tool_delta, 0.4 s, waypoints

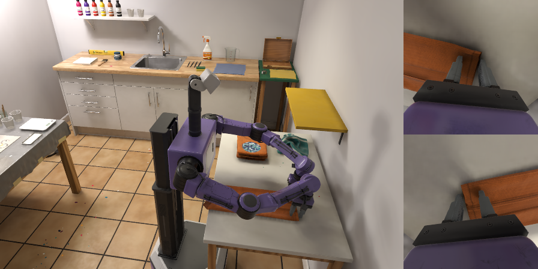R 475 1070 966, -12 99 2, -98 -12 15, 37. L 494 1070 1099, -12 99 2, 98 12 -15, 39. Base. Camera 1094, 0 53 85, 100 0 0

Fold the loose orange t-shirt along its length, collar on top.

R499500510500500500500 L500501509500500500500 B500500500
